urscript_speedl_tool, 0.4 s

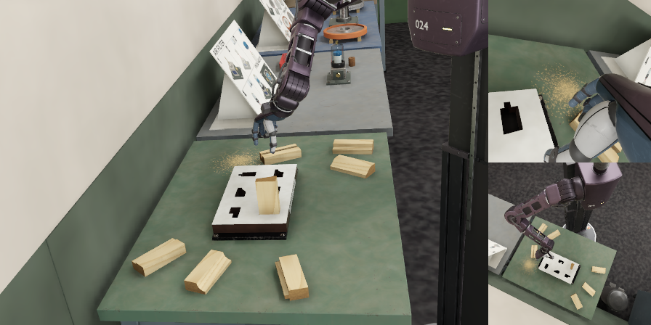R -23 623 1375, -14 98 -10, -55 1 84, 41, tips 12 3 104, 13 76 105, 5 37 62, -8 34 55, -18 33 50. Base. Camera 1565, -5 44 90, 99 12 0

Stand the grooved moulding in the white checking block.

speedl(in_tool([-0.105, 0.162, 0.070, -0.05, -0.34, 0.63]), a=5)
rq_move(126)
set_thumb([0.000, 0.000, 0.000])
set_index([0.000, 0.000, 0.000])
set_middle([0.000, 0.000, 0.000])
set_ring([0.000, 0.000, 0.000])
set_little([0.000, 0.000, 0.000])
set_base([0.000, 0.000, 0.000])
